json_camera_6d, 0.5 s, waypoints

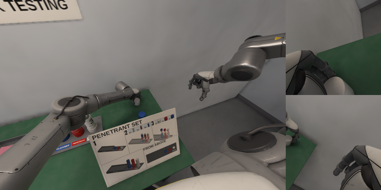R 270 -13 534, 0 71 70, -26 -68 69, 48, tips 11 7 134, 16 95 136, 7 47 80, -11 43 71. L -55 50 879, 0 72 70, -63 54 -56, 41, tips 14 -22 134, 25 -80 136, 6 -79 136, -11 -74 131. Base. Head -22 44. Camera 685, 0 -72 -70
{"right": {"position": [0.270, -0.013, 0.534], "rotation": [-0.966, 0.182, -0.184, -0.258, -0.676, 0.690], "gripper": 0.048, "thumb": [0.011, 0.007, 0.134], "index": [0.016, 0.095, 0.136], "middle": [0.007, 0.047, 0.080], "ring": [-0.011, 0.043, 0.071]}, "left": {"position": [-0.055, 0.050, 0.879], "rotation": [0.780, 0.439, -0.447, -0.626, 0.544, -0.558], "gripper": 0.041, "thumb": [0.014, -0.022, 0.134], "index": [0.025, -0.080, 0.136], "middle": [0.006, -0.079, 0.136], "ring": [-0.011, -0.074, 0.131]}, "base": [0.000, 0.000, 0.000], "head": [-0.383, 0.768]}

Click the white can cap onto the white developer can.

{"right": {"position": [0.269, -0.013, 0.533], "rotation": [-0.966, 0.180, -0.184, -0.257, -0.685, 0.682], "gripper": 0.048, "thumb": [0.012, 0.007, 0.134], "index": [0.016, 0.095, 0.135], "middle": [0.007, 0.047, 0.080], "ring": [-0.011, 0.043, 0.071]}, "left": {"position": [-0.113, 0.035, 0.799], "rotation": [0.780, 0.438, -0.447, -0.626, 0.545, -0.557], "gripper": 0.027, "thumb": [0.017, -0.054, 0.125], "index": [0.023, -0.059, 0.131], "middle": [0.006, -0.067, 0.133], "ring": [-0.011, -0.073, 0.131]}, "base": [0.000, -0.001, 0.000], "head": [-0.382, 0.768]}
